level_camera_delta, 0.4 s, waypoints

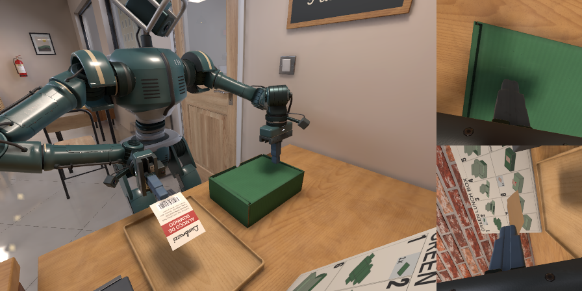R -136 290 389, 61 17 -78, -11 99 13, 0. L 186 317 608, 6 100 -5, -78 1 -62, 0. Base. Camera 1235, -1 40 92, 100 2 0

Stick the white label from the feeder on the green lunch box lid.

R599502607501500501500 L500500500500500500501 B500500500
